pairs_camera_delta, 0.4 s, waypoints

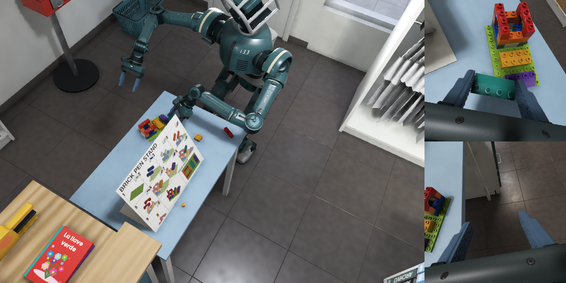R -434 -282 1736, -36 90 23, -89 -41 20, 72. L -199 -108 1694, -61 60 51, -38 -79 48, 62. Base. Camera 1447, 5 -54 -84

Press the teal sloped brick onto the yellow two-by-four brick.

R: position x=+0 y=+0 z=+0 rotation rx=-0.1 ry=+0.0 rz=-0.1 | L: position x=-63 y=-10 z=-3 rotation rx=+0.5 ry=-9.0 rz=-13.9 grip=-8 | base forward=+0 left=+0 turn_left=+0.0
